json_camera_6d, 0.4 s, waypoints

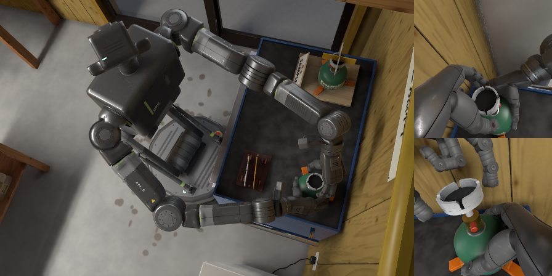R 363 173 1349, 46 -46 76, 87 41 -28, 94, tips 21 -9 123, 23 99 125, 4 100 125, -12 98 121, -27 93 108. L 349 138 1248, -18 40 90, -34 -88 33, 71, tips 15 -4 124, 24 -90 126, 7 -90 125, -10 -40 66, -21 -39 59. Base. Camera 1424, -13 -31 -94
{"right": {"position": [0.363, 0.173, 1.349], "rotation": [0.189, -0.788, -0.585, 0.867, 0.413, -0.277], "gripper": 0.094, "thumb": [0.021, -0.009, 0.123], "index": [0.023, 0.099, 0.125], "middle": [0.004, 0.100, 0.125], "ring": [-0.012, 0.098, 0.121], "little": [-0.027, 0.093, 0.108]}, "left": {"position": [0.349, 0.138, 1.248], "rotation": [-0.924, 0.242, -0.296, -0.337, -0.882, 0.330], "gripper": 0.071, "thumb": [0.015, -0.004, 0.124], "index": [0.024, -0.090, 0.126], "middle": [0.007, -0.090, 0.125], "ring": [-0.010, -0.040, 0.066], "little": [-0.021, -0.039, 0.059]}, "base": [0.000, 0.000, 0.000]}

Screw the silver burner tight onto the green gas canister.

{"right": {"position": [0.364, 0.176, 1.358], "rotation": [0.198, -0.793, -0.576, 0.871, 0.411, -0.268], "gripper": 0.079, "thumb": [0.014, 0.035, 0.124], "index": [0.021, 0.073, 0.127], "middle": [0.005, 0.086, 0.125], "ring": [-0.012, 0.091, 0.122], "little": [-0.028, 0.094, 0.107]}, "left": {"position": [0.350, 0.137, 1.248], "rotation": [-0.921, 0.244, -0.303, -0.342, -0.880, 0.329], "gripper": 0.062, "thumb": [0.015, -0.010, 0.124], "index": [0.024, -0.085, 0.126], "middle": [0.007, -0.085, 0.125], "ring": [-0.010, -0.040, 0.065], "little": [-0.021, -0.039, 0.059]}, "base": [0.000, -0.001, 0.000]}
